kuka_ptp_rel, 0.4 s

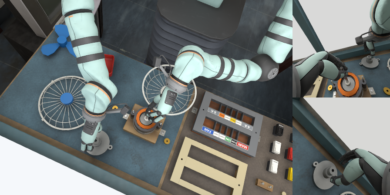R joints 81 32 -103 59 70 -43 84, 645 -148 83, -1 0 -100, 100 -3 -1, 45, tips 12 10 104, 20 68 106, 5 68 105. L joints 38 14 -45 100 25 -92 116, 511 -19 150, 24 -42 -88, -93 -35 -9, 0, tips 13 -33 104, 20 -44 105, 5 -48 105. Torso joints 297. Base. Camera 714 -15 756, -38 -5 -93, -38 92 11

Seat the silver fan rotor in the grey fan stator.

R: PTP_REL {A1 0.01, A2 0.03, A3 0.00, A4 0.06, A5 -0.04, A6 -0.02, A7 0.06}
L: GRIP(11.4)
L: SET_thumb({thumb_x -0.6, thumb_y 7.1, thumb_z 0.3})
L: SET_index({index_x 0.1, index_y -8.1, index_z 0.1})
L: SET_middle({middle_x 0.0, middle_y -6.7, middle_z 0.2})
